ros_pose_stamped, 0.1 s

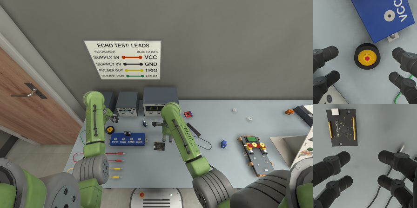R 419 -65 889, 0 0 -100, 100 -9 0, 34, tips 19 -25 146, 18 25 146, -18 25 146, -18 -25 147. L 483 297 898, 0 0 -100, -87 50 0, 67, tips 19 42 146, 18 -41 147, -18 -42 147, -18 42 147. Base. Head 0 52. Camera 108 0 1593, 62 0 -79, 0 -100 0
right_pose: {position: {x: 0.4193, y: -0.0655, z: 0.8887}, orientation: {x: -0.738, y: -0.675, z: -0.001, w: 0.000}}
right_gripper: {position: 0.0343}
right_thumb: {thumb_x: 0.0186, thumb_y: -0.0254, thumb_z: 0.1461}
right_index: {index_x: 0.0184, index_y: 0.0249, index_z: 0.1463}
right_middle: {middle_x: -0.0184, middle_y: 0.0251, middle_z: 0.1464}
right_ring: {ring_x: -0.0184, ring_y: -0.0251, ring_z: 0.1467}
left_pose: {position: {x: 0.4835, y: 0.2971, z: 0.8979}, orientation: {x: -0.501, y: 0.865, z: 0.000, w: 0.000}}
left_gripper: {position: 0.0672}
left_thumb: {thumb_x: 0.0186, thumb_y: 0.0417, thumb_z: 0.1465}
left_index: {index_x: 0.0184, index_y: -0.0415, index_z: 0.1469}
left_middle: {middle_x: -0.0184, middle_y: -0.0421, middle_z: 0.1467}
left_ring: {ring_x: -0.0184, ring_y: 0.0420, ring_z: 0.1468}
base: {forward: 0.0000, left: 0.0000, turn_left: 0.000}
head: {pan: 0.000, tilt: 0.902}

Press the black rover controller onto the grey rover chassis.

right_pose: {position: {x: 0.4190, y: -0.0657, z: 0.8882}, orientation: {x: -0.738, y: -0.675, z: 0.002, w: -0.002}}
right_gripper: {position: 0.0350}
right_thumb: {thumb_x: 0.0186, thumb_y: -0.0257, thumb_z: 0.1462}
right_index: {index_x: 0.0184, index_y: 0.0260, index_z: 0.1468}
right_middle: {middle_x: -0.0184, middle_y: 0.0257, middle_z: 0.1465}
right_ring: {ring_x: -0.0184, ring_y: -0.0257, ring_z: 0.1468}
left_pose: {position: {x: 0.4832, y: 0.2972, z: 0.8978}, orientation: {x: -0.501, y: 0.865, z: 0.000, w: 0.000}}
left_gripper: {position: 0.0675}
left_thumb: {thumb_x: 0.0186, thumb_y: 0.0414, thumb_z: 0.1468}
left_index: {index_x: 0.0184, index_y: -0.0418, index_z: 0.1469}
left_middle: {middle_x: -0.0184, middle_y: -0.0423, middle_z: 0.1467}
left_ring: {ring_x: -0.0184, ring_y: 0.0417, ring_z: 0.1468}
